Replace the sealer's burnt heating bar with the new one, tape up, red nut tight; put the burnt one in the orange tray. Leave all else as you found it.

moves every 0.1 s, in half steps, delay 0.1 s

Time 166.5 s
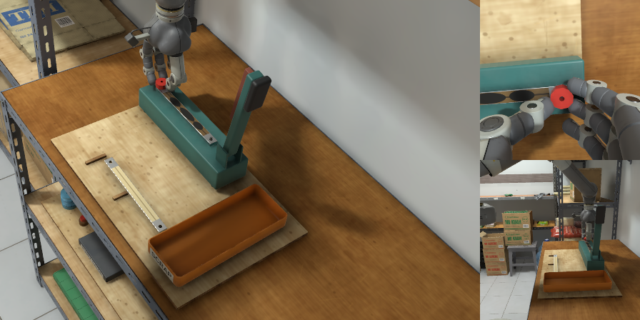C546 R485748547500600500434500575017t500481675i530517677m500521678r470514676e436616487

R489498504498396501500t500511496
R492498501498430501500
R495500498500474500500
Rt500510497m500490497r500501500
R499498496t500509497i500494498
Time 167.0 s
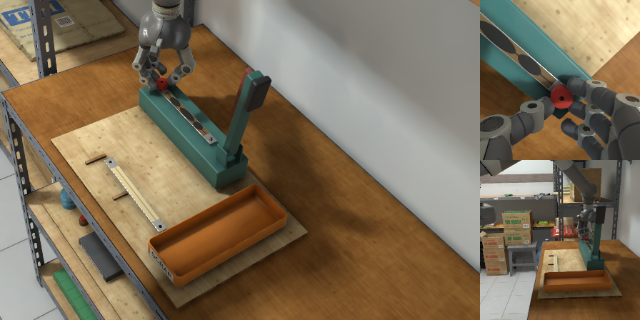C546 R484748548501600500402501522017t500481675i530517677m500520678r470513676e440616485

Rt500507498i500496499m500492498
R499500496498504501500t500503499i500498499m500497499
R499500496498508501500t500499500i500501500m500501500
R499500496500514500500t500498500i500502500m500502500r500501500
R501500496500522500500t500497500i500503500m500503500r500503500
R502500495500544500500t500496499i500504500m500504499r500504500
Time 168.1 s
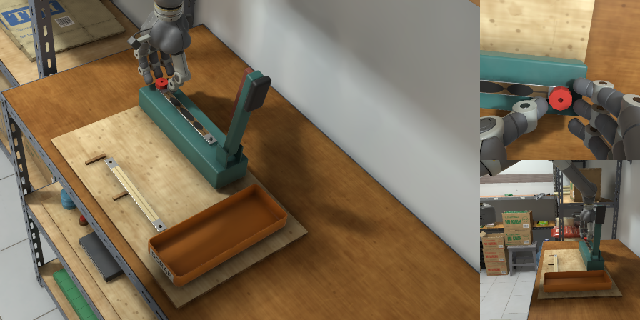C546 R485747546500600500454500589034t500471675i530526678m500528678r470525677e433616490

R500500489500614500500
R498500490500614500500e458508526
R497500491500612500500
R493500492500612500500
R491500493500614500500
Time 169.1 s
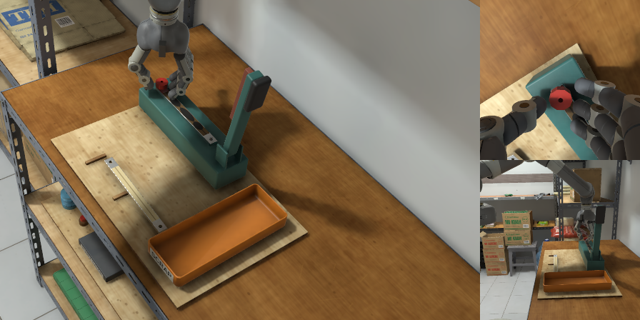C546 R482747542500600500598500483034t500470676i530527678m500527678r470526678e410623503

R492500507500608500500
R494500506500608500500
R495502508500608500500
R495502510500608500500
R500500511500606500500
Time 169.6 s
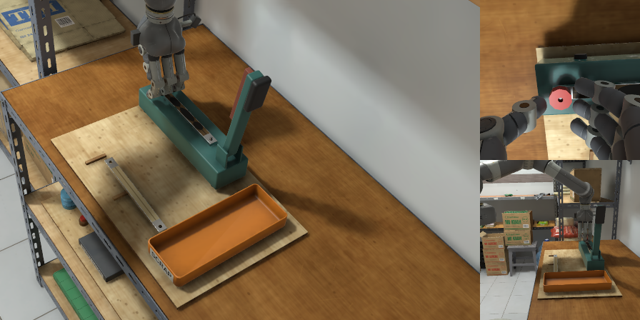C546 R480748544500600500533500405034t500470676i530527678m500527678r470526678e400633508

R502500510500604500500e472548517
R503500508500604500500
R505500507500604500500
R505500507500594500500
R504502505500554500500
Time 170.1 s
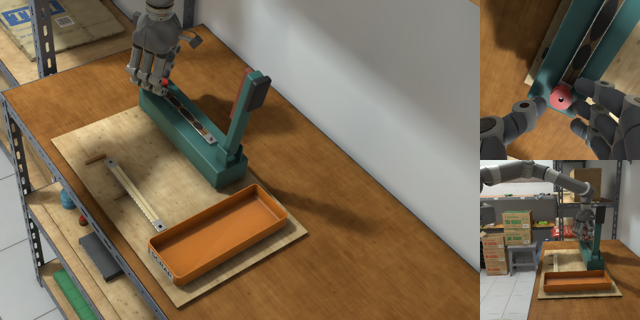C546 R480747547500600500437500422034t500470676i530527678m500527678r470526678e394646512

hold
hold
Rt500502500m500499500
R499500498500498500500t500506500i500496501m500495500r500496501
R499500498500496500500
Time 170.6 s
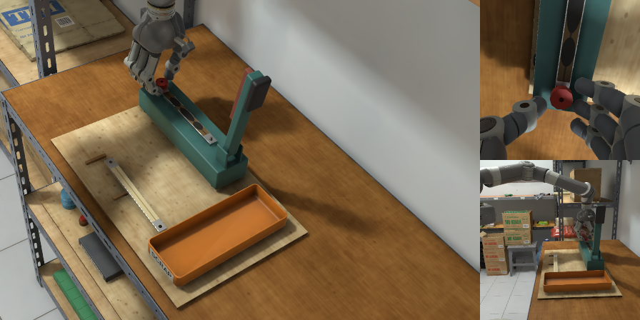C546 R481748547500600500427500432031t500472676i530526678m500526678r470526678e394646512

R500498500500494500500t500506500i500495500m500495500r500495500
R502498499500492500500t500506500i500494500m500495500r500494500
R500500500500486500500t500504498i500497499m500498499r500497499
R499500498500480500500t500513495i500493498m500493498r500493498
R499500496500468500500t500518492i500491497m500489496r500491497
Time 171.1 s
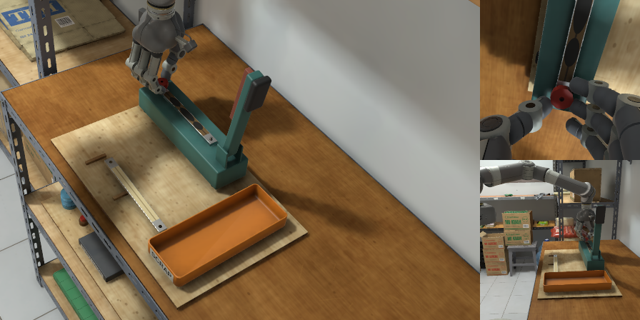C546 R480747547500600500435500424020t500479675i530519678m500522678r470519678e395645512

R498500494500450500500t500515493i500493497r500493497
R497500491500424500500t500515493i500493497m500489496r500495498e508472493
R498498488500402500500t500515493m500488496e514466491
R500498487500394500500t500519492i500490497m500485495r500496499e519458487
R502498489499392498500e524454485
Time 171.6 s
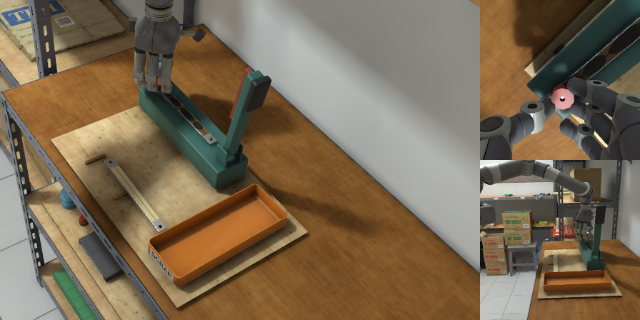C546 R479748545500600500506500400017t500482674i530518677m500521678r470511675e398636509

R504498488499392498500e529452481
R507498489500392500500t500517493r500499500e536458481
R509498490501392502500t500515494i500491497m500486496r500501500e537464480
R512498493500392500500t500514495i500492497m500487496r500502501
R513498495500394500500t500513495i500493497m500488496
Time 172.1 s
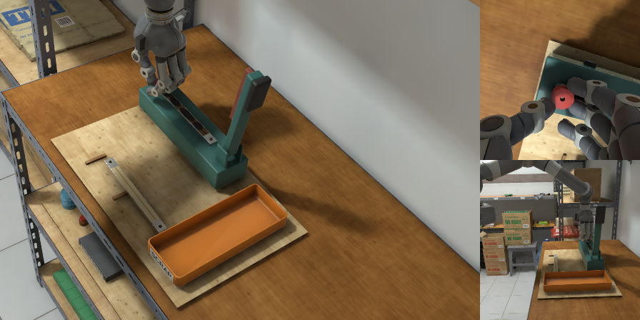C546 R480748542500600500589500455016t500482675i530517677m500521678r470509674e407625504

R512498498500394500500t500512496i500494498m500489497r500502501
R513500502500392500500t500511496m500490497r500502501
R512500504501392502500t500510496i500495498r500503501
R511500507501392502500t500509497i500496499m500491497
R509500507503392501500t500508497
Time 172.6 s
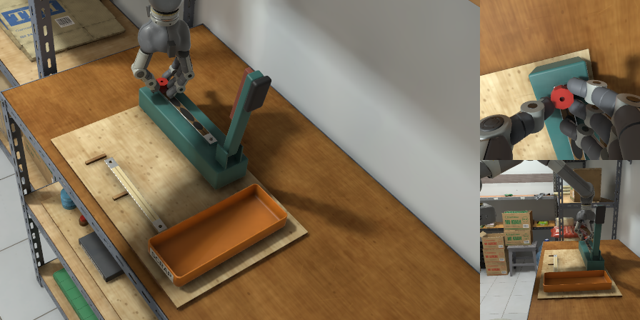C546 R484747542500600499585500553017t500481675i530518677m500521678r470512676e419619497

R508500510502392499500r500502500e536490481
R506500511500392500500m500492497
R502500512500394500500t500508497
R500500513500394500500
R498500511500394500500t500510496i500495498m500491497r500499500
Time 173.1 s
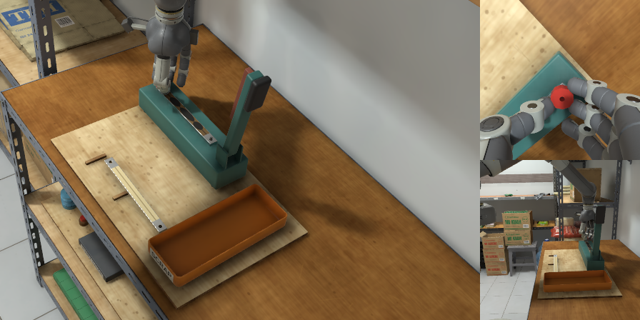C546 R486747545500600500497500600017t500481675i530518677m500521678r470514676e429616491

R496500512500394500500i500494498m500490497
R493500511501394502500t500511496m500489497r500498500
R490500508499394503500i500494498e526500484
R489500506500394500500e521498486
R489500504500400500500
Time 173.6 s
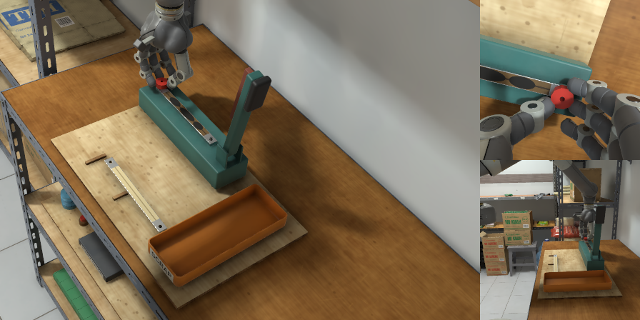C546 R484747548500600500412500548017t500481675i530518677m500521678r470512676e438616486

R492500501500440500500t500509497m500491497
R496500499500480500500t500508497i500495498r500501500
hold
Rt500507498i500496499m500492498r500502501
Rt500505498i500497499m500494498
R499500498498504501500t500502500i500499500m500498500r500499500
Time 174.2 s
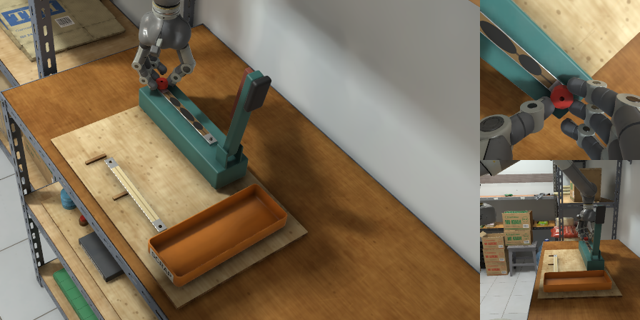C546 R484747548500600500402500522017t500480675i530518677m500521678r470513676e439615485

R499500498498508501500t500499500i500501500m500501500r500500499
R499500498500514500500t500498500i500502500m500502500r500501500
R499500496500526500500t500497500i500504500m500503500r500504500
R502502495500548500500t500496500i500505500m500504500r500505501
R504502494500572500500t500493500i500506500m500504500r500510501
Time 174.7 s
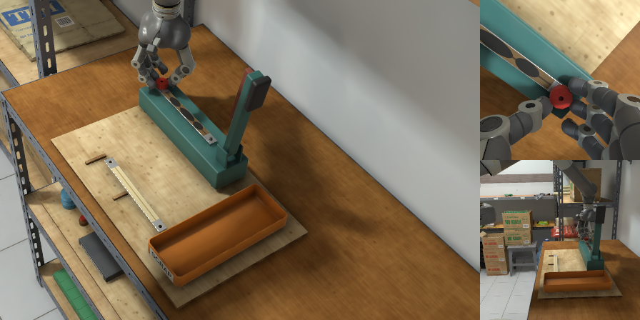C546 R484747548500600500407500538024t500477676i530520677m500524679r470515676e438616486

R506500494500592500500t500493499i500505500r500509501
R507498491500604500500t500495500r500508502
R505500490500608500500t500498500i500502501r500505501
R503500490500608500500
R501500491500608500500e461504523
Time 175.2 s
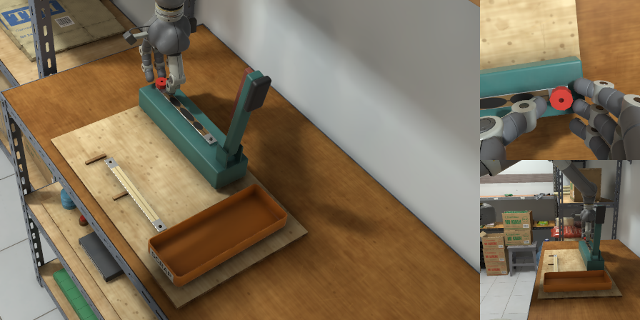C546 R485747545500600500476500597033t500470676i530526678m500527679r470526678e431616491

R498500490500608500500
R495500491500606500500
R495500491500606500500
R493500492500606500500
R492500495500608500500
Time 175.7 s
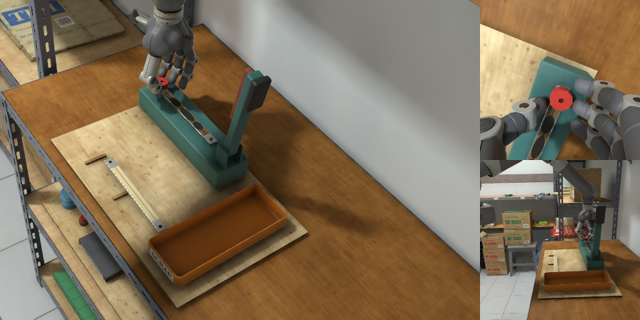C546 R484747543500600500572500569033t500470676i530527678m500527679r470527678e421618497

R490500497498608501500e452520526
R489500500498606501500
R490500502499606498500
R490500502499608498500
R491500503500608500500
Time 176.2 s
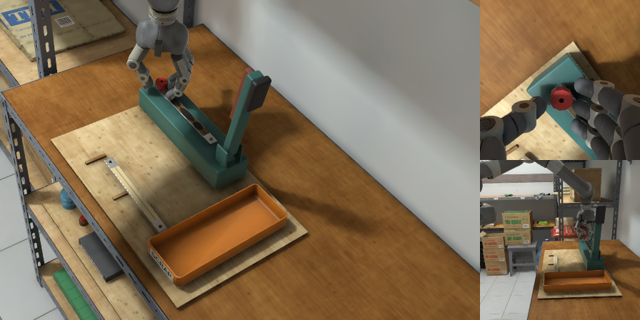C546 R482747542500600500596500471033t500470676i530527678m500527679r470527678e408624503

R494500506500606500500
R495502508500606500500e461542523
R495500510500608500500
R497500510500608500500
R501500508500606500500
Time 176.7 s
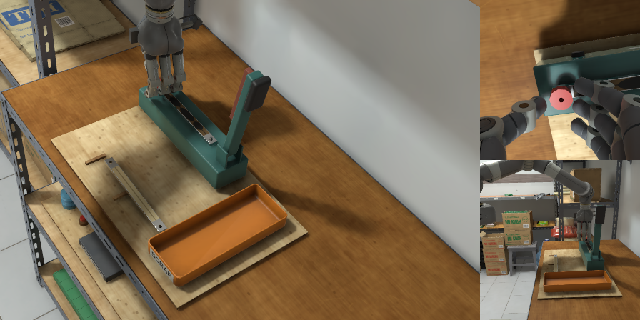C546 R480747545500600500523500403033t500470676i530527678m500527679r470527678e399635509

R503502509500604500500
R503500509500598500500
R502500506499562498500
R501500502500522500500
hold
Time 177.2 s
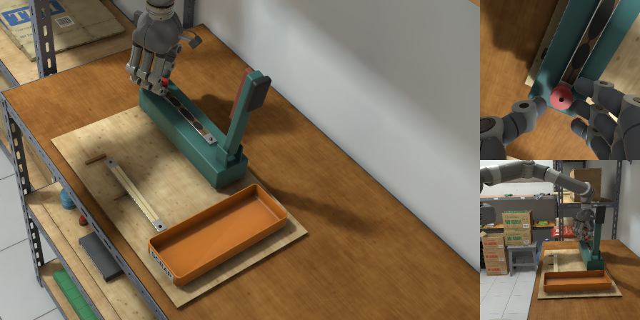C546 R480747547500600500447500415033t500470676i530527678m500527679r470527678e395643511

hold
R499500498500496500500t500503500i500496500m500496500r500497500
R499500498500494500500t500505500i500494500m500494500r500495500
R500500500500494500500
R502500499500492500500t500505500i500494499m500494499r500495500
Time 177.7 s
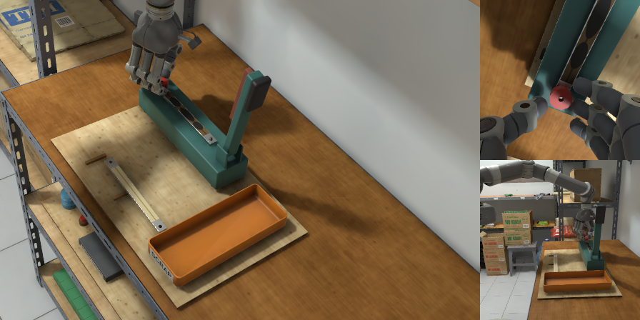C546 R480747547500600500448500414027t500473676i530523678m500523679r470524678e395643511

R500500500500486500500t500505500m500499499r500495500
R499500498500480500500i500497500e497498499
R499500498500468500500t500507497i500496499m500494498r500497499
R499500496500450500500t500517493i500491497m500488496r500493497
R499498492500424500500t500526487i500487494m500483494r500488494
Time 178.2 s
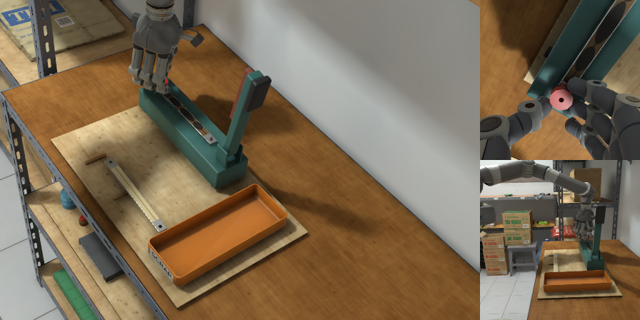C546 R480747546500600500469500405020t500479675i530518678m500522678r470518677e396640510

R500498489500404500500t500523489i500487495r500490496
R502498489502396499500t500522490i500486495m500482494r500493498
R506496487502394499500t500520491i500487495r500498500
R507496489500392500500t500518492i500488496m500483495r500500501e530464483
R510498492500392500500t500517493i500489496m500485495r500502501
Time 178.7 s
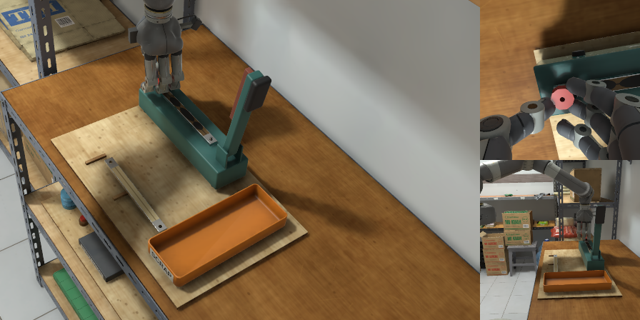C546 R480748544500600500559500420016t500482674i530516677m500521678r470507673e403629506

R511498494500394500500t500515494i500490497m500486496r500502501
R511498496500394500500t500514495r500503501
R512498498500394500500t500513495i500491497m500487496
R511498500501394502500t500512495i500492497m500488496r500503501
R510498503501394502500t500511496i500493498m500489497
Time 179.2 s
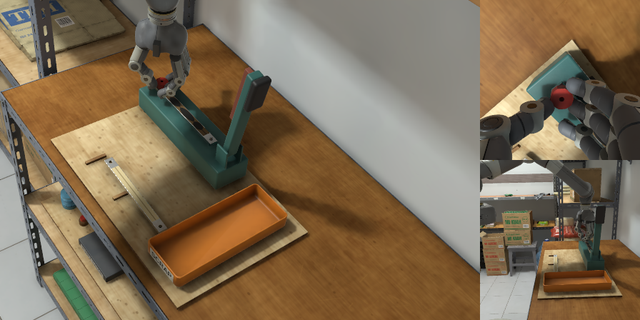C546 R482747542501600499599500510017t500481675i530516678m500520678r470510675e415620500

R510498505501394502500t500510496m500490497r500502501e539486479
R507498508500394500500t500509497i500494498r500502501
R505500509500394500500
R503500509501394502500t500508497m500491497r500502501
R502500510501394502500
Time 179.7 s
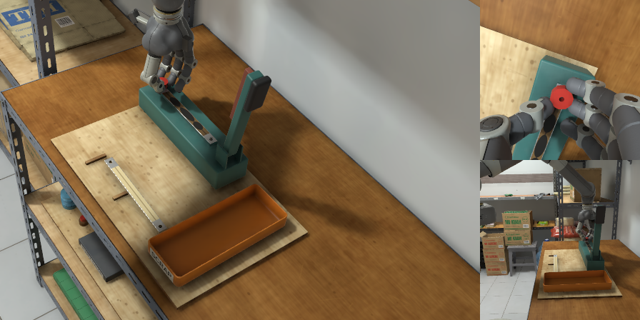C546 R485747543500600500542500591017t500480675i530516678m500520678r470513676e426617493

R499500509500394500500t500507497i500495498m500492497
R497500510500394500500r500501500
R495500508498394501500t500506498e528498483
R494500506498394501500t500507498e526500484
R491500505501394502500t500509497m500491497e527498482
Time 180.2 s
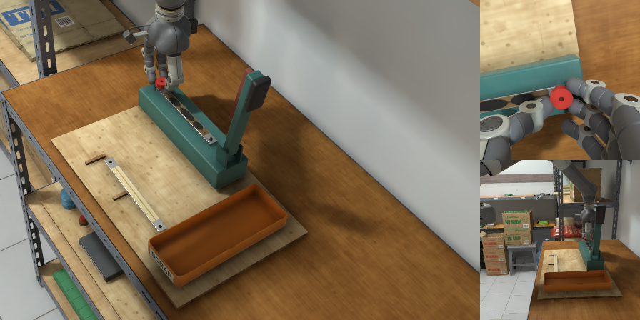C546 R485747547501600500443500582018t500480675i530516678m500520678r470514676e435616488

R491500503501394502500i500494497r500499499
R490500502500394500500t500511496m500490497
R490500502500402500500t500510496i500494498r500499500
R496498499498440501500t500511496r500499500
R499496498
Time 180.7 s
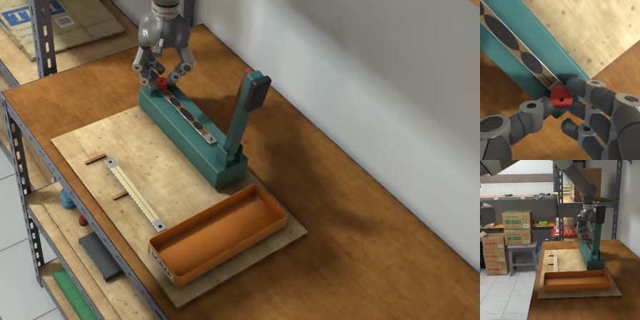C546 R483747548500600500400500500017t500480675i530516677m500520678r470513676e441615483

R499496498500498500500
R499494498
Rt500505498i500495498m500492497r500502501
R499498498
Rm500492498
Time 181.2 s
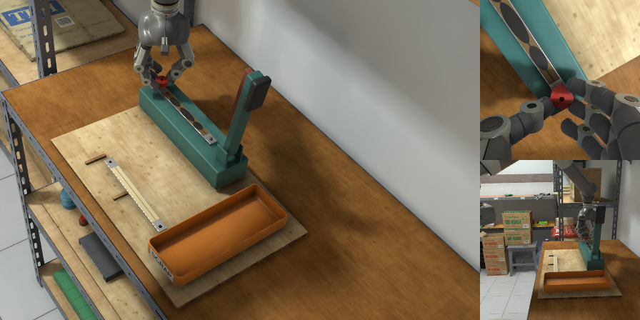C546 R483746548500600500400500497017t500480675i530517678m500520678r470513676e441615483

hold
Rt500510497i500493498m500490498r500499500
R502494499t500511496m500489496r500498499
R501488497
R501482497t500509497m500490497
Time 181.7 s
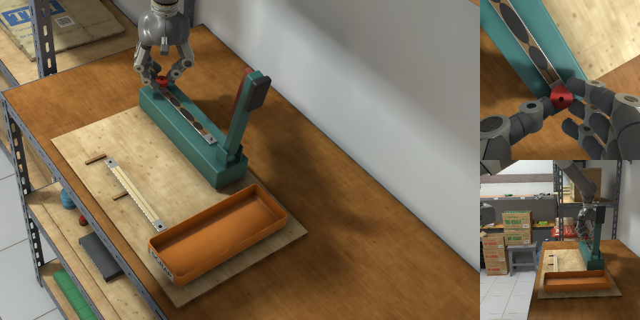C546 R483745548500600500400500497017t500480675i530516678m500520679r470513676e441614483

R500478500500504500500t500507498i500495498m500492498r500501501
R494470506500526500500t500504499i500496498m500493498r500503501
R488466513500552500500
R482478519500578500500t500504499i500497499
R479492525498596501500
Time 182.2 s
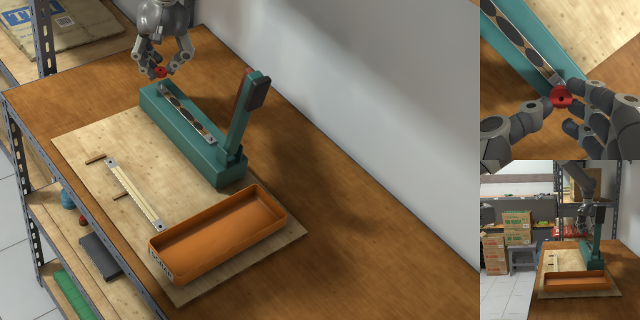C546 R481738549500600501403500526018t500479676i530516677m500520679r470515677e436610484

R480500526498604501500t500505498
R480502526500606500500e452512537
R477502523500606500500
R477502525499606498500
R479506525499604498500t500506498i500496498r500499500
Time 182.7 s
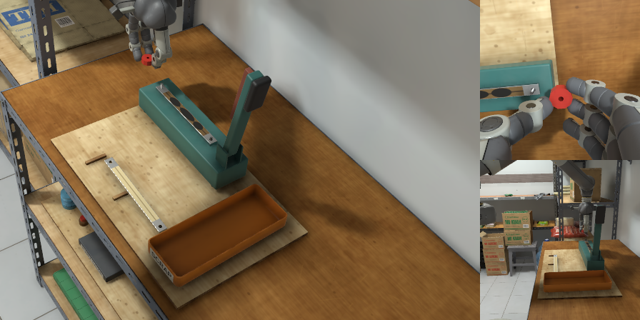C546 R475738557500600500471500596018t500479675i530516678m500520679r470516677e423614493

R479516525500604500500t500507498
R479534525502602499500
R480554522502590499500i500496499m500492497
R490580512500554500500
R499598503500518500500
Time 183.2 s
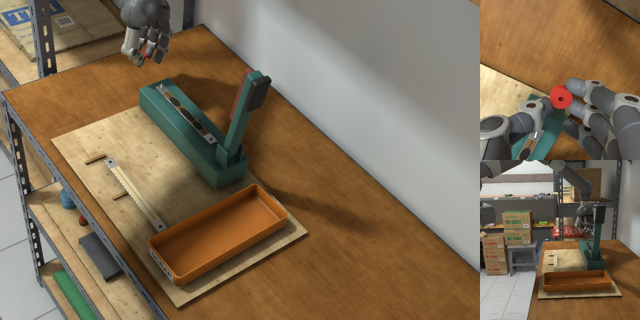C546 R469748563500600500558500581017t500479675i530516677m500520679r470515677e415626502

R502590499
R500568500502500499500t500506498m500493498
R499546498t500505498i500497499r500501500
R499528498
R500512500t500504499m500494498
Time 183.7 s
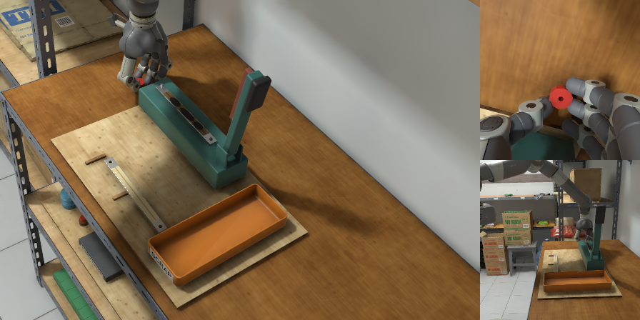C546 R469767563500600499562500579018t500479676i530516678m500520679r470515677e418637506

Rt500503499i500498499r500501500
Rt500505498i500497499m500494498
Rt500507498m500493498r500499500
Rt500506498m500495498
R500500500500502500500t500502500i500499500m500498500r500499500e496502501
R500500500500504500500t500499500i500501500m500501500r500501500e492504503
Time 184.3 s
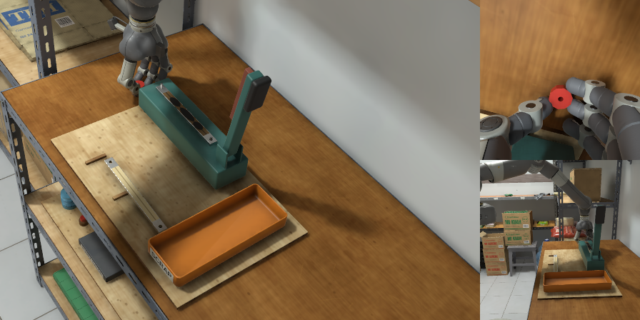C546 R469768563500600500562500579018t500479675i530516678m500520678r470515677e418637506

R500502500500504500500t500497500i500502500m500502500r500503500
R500500500500504500500t500496500i500504500m500503500r500505500
R502498499500504500500t500495500i500505500m500505500r500506500
R502492499500506500500t500490500i500513500m500511500r500512501
R500470500500514500500t500492500i500511500m500509499
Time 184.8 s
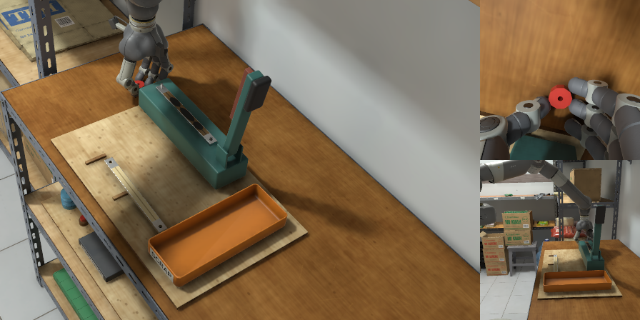C546 R469768563500600500565500576027t500474676i530521678m500524679r470520677e417637506

R498446501500522500500m500505500r500508501
R498420501500530500500t500498500
R502402499500538500500
R500402500498538501500
R499418498498532501500r500501500
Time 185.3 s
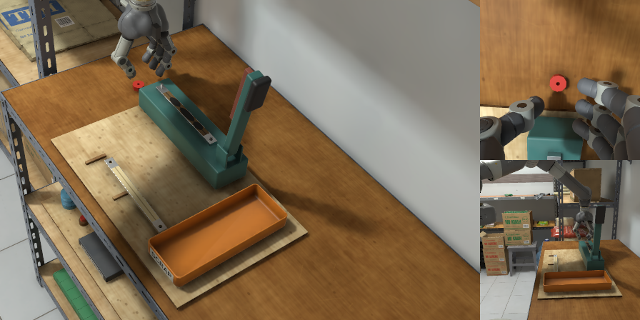C546 R469748563500600501583499555040t500467676i530530678m500531678r470530678e411624502

R500454500500518500500
hold
R500502500
hold
Rr500501500
